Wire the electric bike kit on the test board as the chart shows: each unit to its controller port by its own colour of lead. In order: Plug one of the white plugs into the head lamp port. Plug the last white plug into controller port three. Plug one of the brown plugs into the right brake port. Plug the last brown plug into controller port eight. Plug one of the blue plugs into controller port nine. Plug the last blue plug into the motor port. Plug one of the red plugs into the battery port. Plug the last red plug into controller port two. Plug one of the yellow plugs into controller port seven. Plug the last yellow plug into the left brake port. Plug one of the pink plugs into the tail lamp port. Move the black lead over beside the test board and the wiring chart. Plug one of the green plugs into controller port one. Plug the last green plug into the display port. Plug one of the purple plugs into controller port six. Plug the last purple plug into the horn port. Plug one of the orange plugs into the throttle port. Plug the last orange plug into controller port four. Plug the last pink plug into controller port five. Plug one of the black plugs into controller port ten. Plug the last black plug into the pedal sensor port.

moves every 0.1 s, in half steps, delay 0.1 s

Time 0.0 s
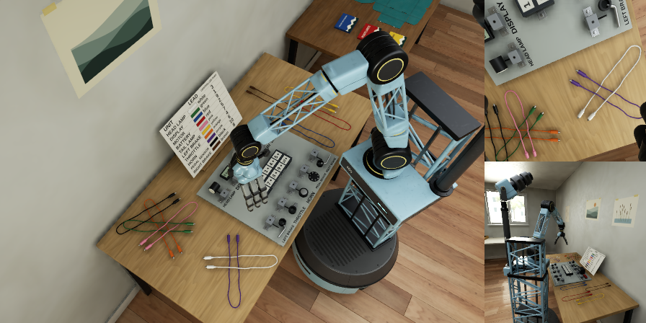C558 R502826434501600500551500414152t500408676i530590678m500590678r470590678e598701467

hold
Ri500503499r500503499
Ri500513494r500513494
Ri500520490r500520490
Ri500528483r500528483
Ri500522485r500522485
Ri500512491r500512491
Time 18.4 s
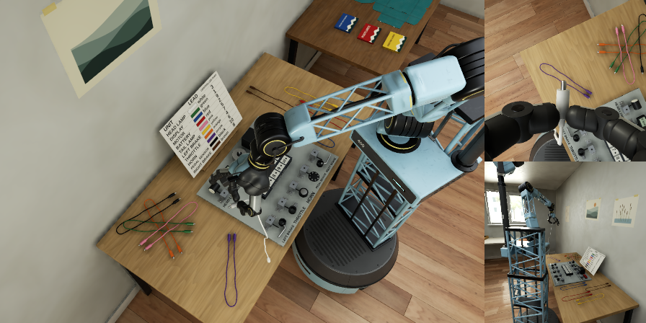C558 R496755381470594484453500588005t500483659i530594676m500511661r470594676e626659414

hold
hold
hold
hold
hold
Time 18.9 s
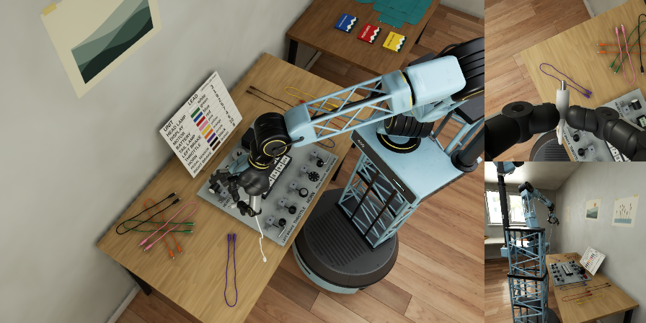C558 R496755381470594484453500588005t500483659i530594676m500511661r470594676e626659414

hold
hold
hold
hold
hold
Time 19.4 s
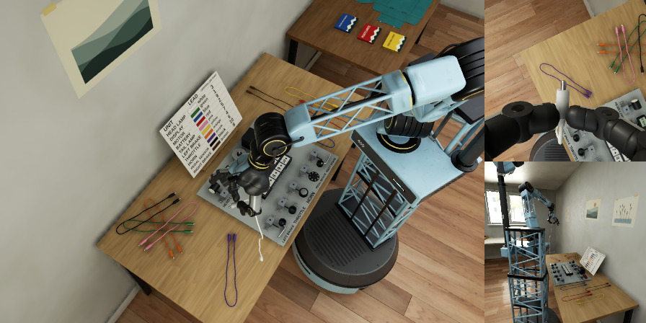C558 R496755381470594484453500588005t500483659i530594676m500511661r470594676e626659414

hold
hold
hold
hold
hold
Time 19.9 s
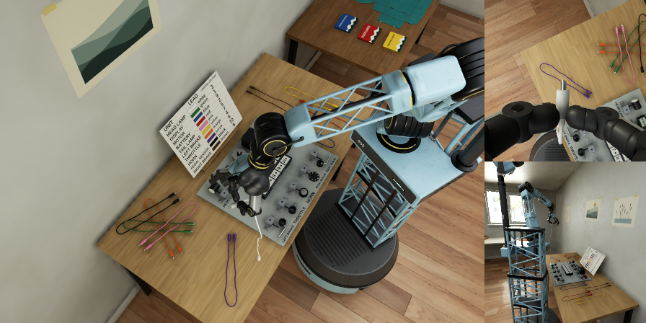C558 R496755381470594484453500588005t500483659i530594676m500511661r470594676e626659414

hold
hold
hold
hold
hold
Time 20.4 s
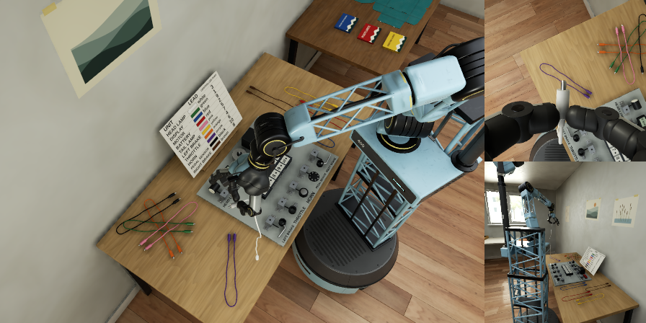C558 R496755381470594484453500588005t500483659i530594676m500511661r470594676e626659414

hold
hold
hold
hold
hold
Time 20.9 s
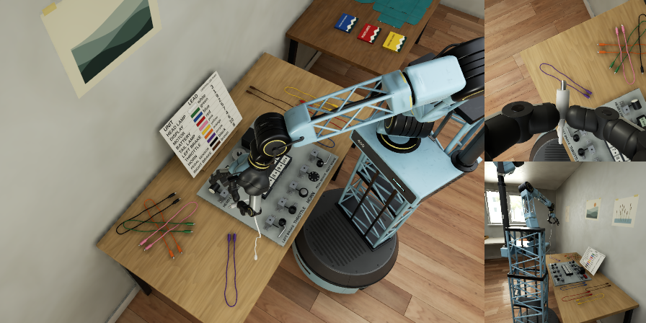C558 R496755381470594484453500588005t500483659i530594676m500511661r470594676e626659414

hold
hold
hold
hold
hold
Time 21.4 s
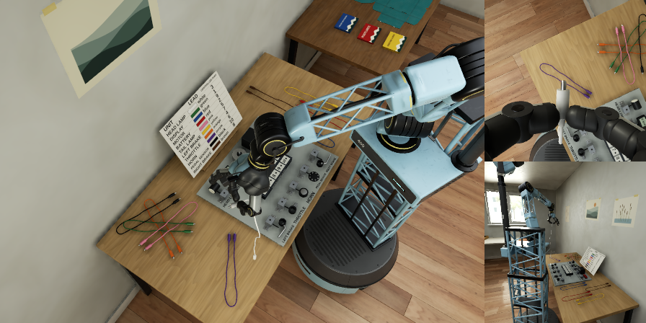C558 R496755381470594484453500588005t500483659i530594676m500511661r470594676e626659414

hold
hold
hold
hold
hold
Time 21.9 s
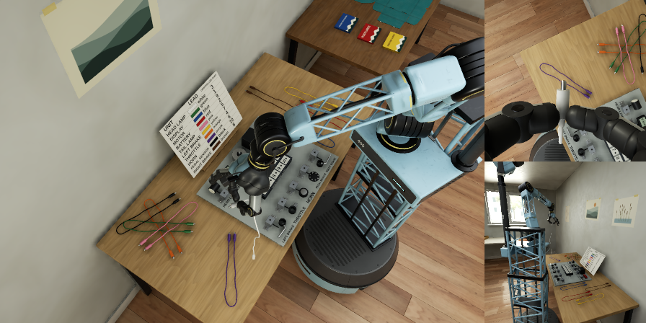C558 R496755381470594484453500588005t500483659i530594676m500511661r470594676e626659414

hold
Rt500509494m500489494
hold
hold
hold
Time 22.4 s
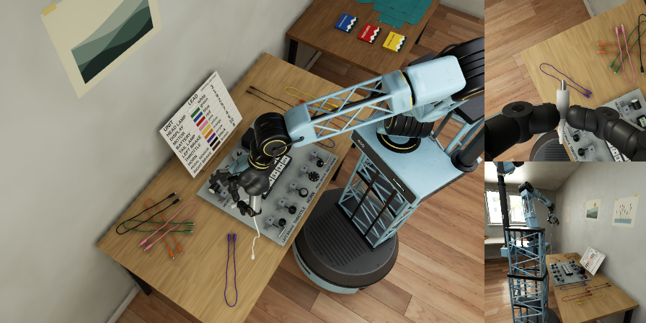C558 R496755381470594484453500588005t500483658i530594676m500511661r470594676e626659414

hold
hold
hold
R500516500
R498538504501502498500
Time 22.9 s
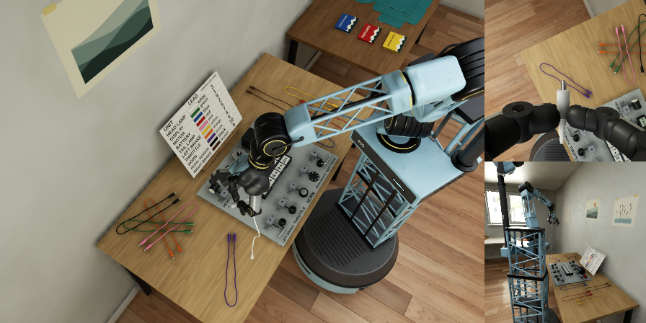C558 R496755381470594484453500588005t500483658i530594676m500511662r470594676e626659414

R494566515504514493500e484524458
R492586528505528487500e473540434
R488598544507544479500
R484600557507556474500t500509494i500501500m500485490
R480602564506562471500t500511494m500483489
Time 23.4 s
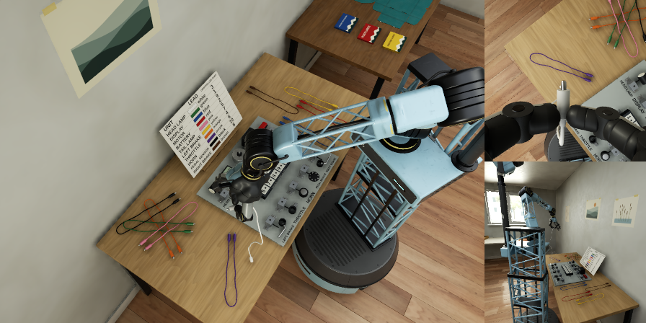C558 R494776389479598494476501597005t500483658i530594676m500511662r470594676e619667401

R482604565502562470500t500512492m500480487
R482602565498560470500t500514491m500478485
R481600567495560470500t500515490m500476483
R482600569491560470500t500516490m500475482
R482600569487560473500
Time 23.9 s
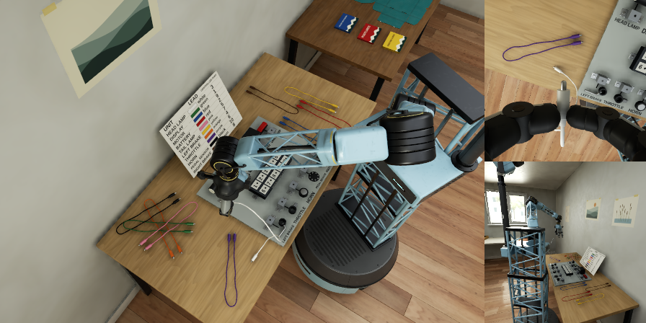C558 R490804406505600498534500594005t500483658i530595676m500511662r470594676e594687388

R483600572484560474500
R483596575481560476500e388562541
R480584582479560480500e393554554
R481574589477560483500e398546571
R479564595474558484500e403538582
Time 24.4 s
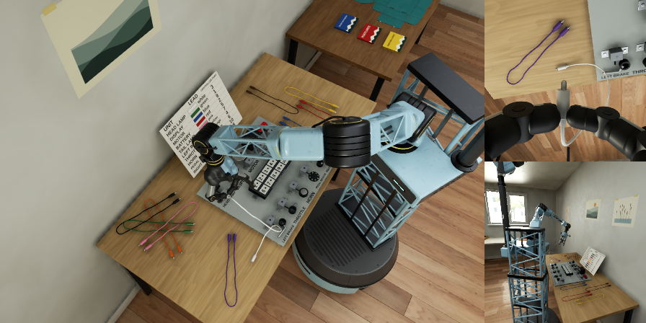C558 R486829426520595474579500561005t500483658i530595676m500511662r470594676e565704396

R481560596472556488500
R482568590472556492500
R487580581471560494500
R491594565470562498500
R495608552470562500500e435564586
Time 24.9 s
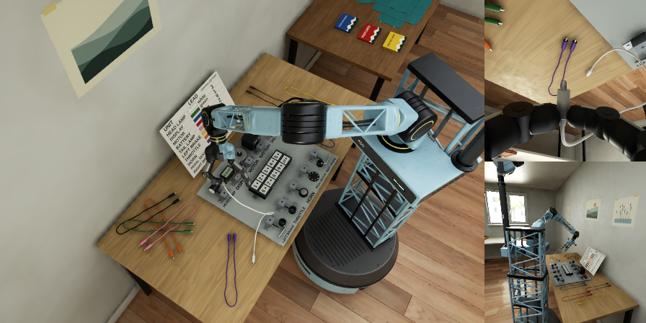C558 R482848448506582443599500511005t500483658i530595676m500511662r470594676e541715420

R497614541470562505500e440574579
R499616536470562509500
R500612534472560510500
R501604532476554512500
R500584522483544511500
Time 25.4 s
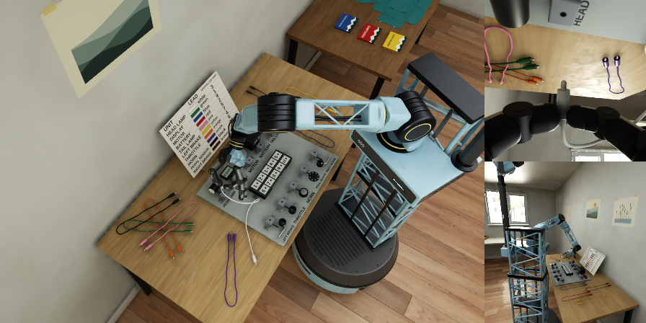C558 R480879458466564431590500456005t500483658i530595676m500511662r470594676e525735443

R502560514488532510500t500517490m500473481
R503532508495520506500
R501512503
Ri500499500
Rt500514492i500498501m500478486r500498501
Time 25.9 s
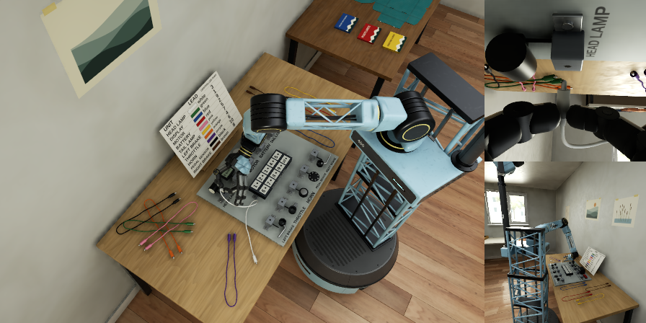C558 R480890462449556435579500438004t500483659i530595676m500511662r470594676e521748454

Rt500510494i500496502m500483490r500496502
Rt500509495i500498501m500485491r500498501
hold
Ri500501499r500502499
hold
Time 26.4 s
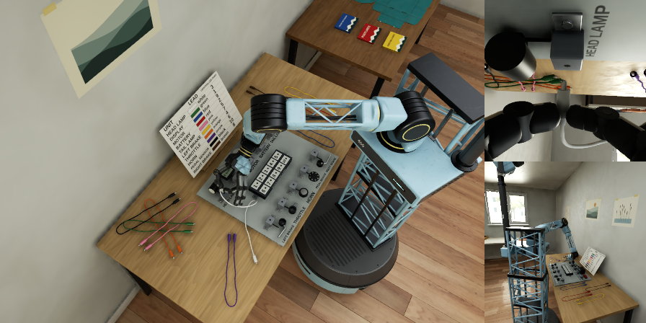C558 R480889461449556435579501439004t500483659i530592678m500511662r470592677e521748453

hold
hold
R501510498i500502500r500501500
R502520496498500499500
R502516496
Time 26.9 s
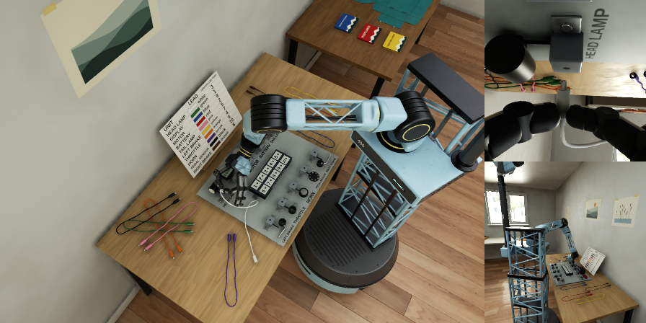C558 R480891461449556435579500439004t500483659i530594677m500511662r470594676e520748453

hold
hold
R500500500
hold
R500502500
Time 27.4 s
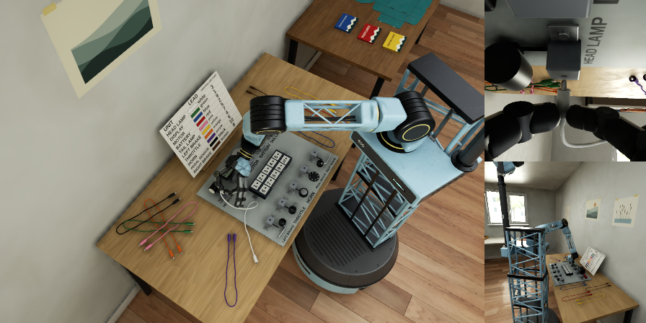C558 R480892461449556434579500439004t500483659i530595677m500511662r470595676e520750454

R500504500
R500506500
R500508500
R502506501
R506504505t500511493m500482489
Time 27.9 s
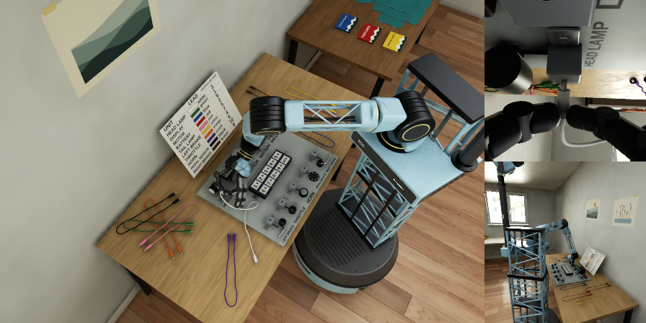C558 R480894461449556434579500439004t500483659i530595677m500511662r470595676e520751454

R507500508t500510494m500484490
R510500512t500512493m500481488
R508506511t500513492m500479487
R503514506t500515491m500477485
R503516504t500516489m500475482
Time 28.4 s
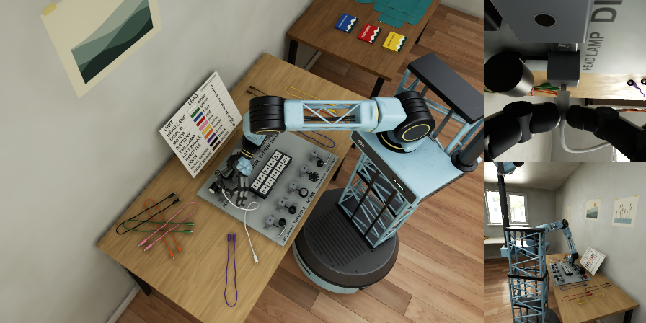C558 R481894463449556434579500439004t500483659i530595677m500511662r470595676e520752455

R502514501t500518488m500473480
hold
hold
hold
hold
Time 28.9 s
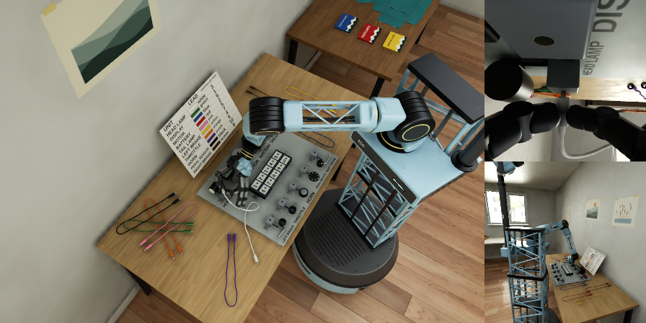C558 R481896463449556434579500439004t500483659i530595677m500511662r470595676e519754455

hold
hold
hold
hold
hold
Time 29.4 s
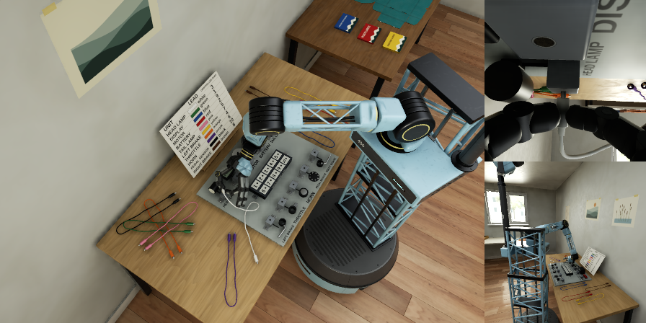C558 R481896463449556434579500439004t500483659i530595677m500511661r470595676e519754455

R503502499500520500500
R504502497498538499500
R505502496500546500500
R505502496500544500500
R505502496501530498500
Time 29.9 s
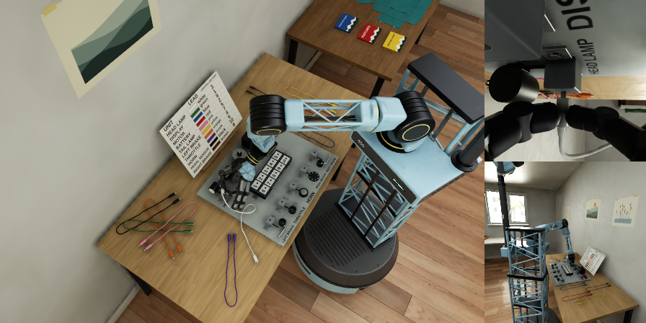C558 R481896463434555449561500420004t500483660i530595677m500511661r470594676e520751454

hold
hold
hold
R501502498495500497500
R499500497491500495500
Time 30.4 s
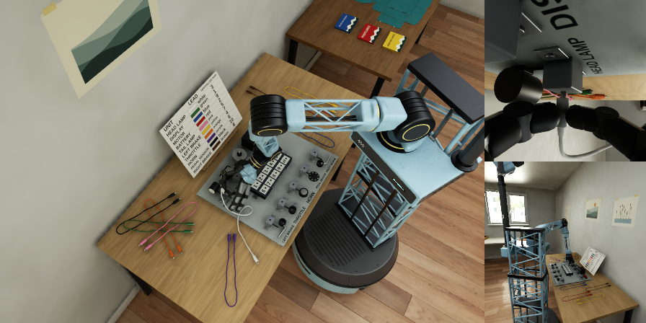C558 R481896462430556456553499415004t500483660i530595677m500510661r470594676e521749452

R500498496492500494500
R500498496494500495500
hold
R504502497
R505510498
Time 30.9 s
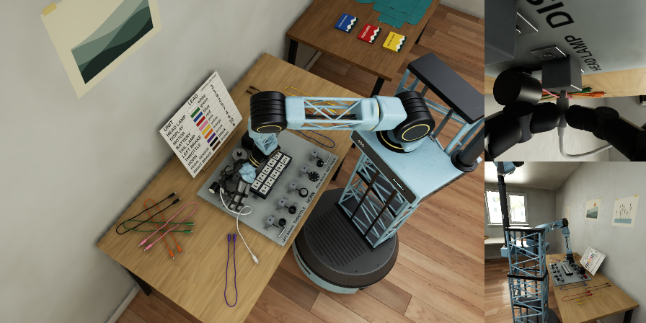C558 R481895463432556453553493415004t500483660i530595677m500510661r470594676e520748455

R506516497
R506516497
hold
hold
hold
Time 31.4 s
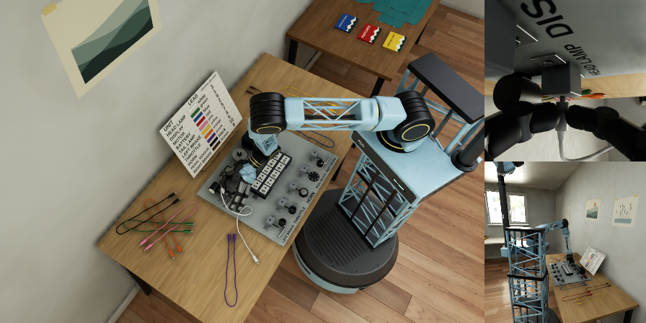C558 R482897463431556453553494415004t500483660i530595677m500510661r470594676e520750455

hold
hold
R502504496498500499500
hold
hold
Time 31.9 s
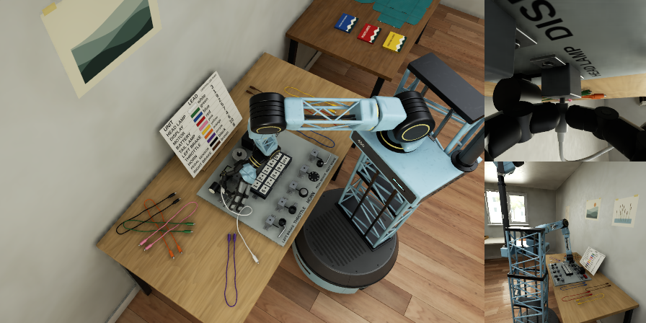C558 R482897463431556453553493415004t500483660i530595677m500510661r470594676e520750455

hold
R500502496502498496500i500500499m500473481
R500500496505498491500t500514491i500507496m500480486r500507497
R497492494516498479500t500504496i500517491m500496494r500517491
R491484491528498467500t500496499i500522487m500508498r500521488
R490476488535498459500t500494500m500511499r500522485
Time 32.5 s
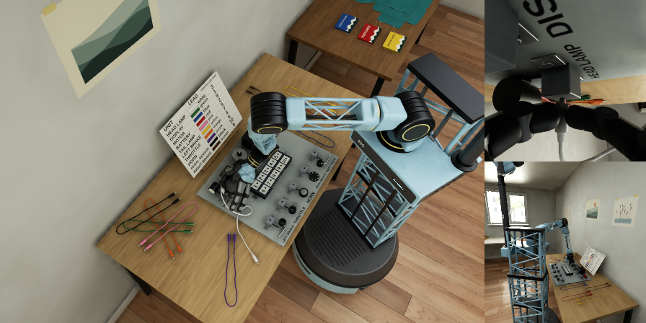C558 R482897463437563455553493416004t500483659i530602673m500510661r470601673e521745452

R489472490537500459500t500494500i500514490m500511501r500515488
R492478498529500470500t500496499i500510492m500506501r500507494
R496490500t500499499i500507494m500501500r500505496
hold
R497500501r500503497
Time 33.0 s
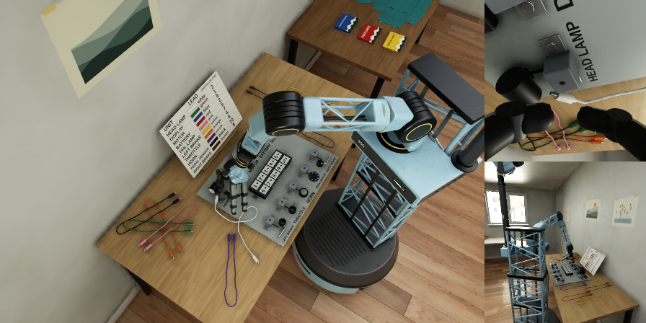C558 R480893462457586472553499415021t500477658i530624658m500521660r470622660e529727437

hold
hold
hold
R500480500t500498500m500501500
R499464497501498498500
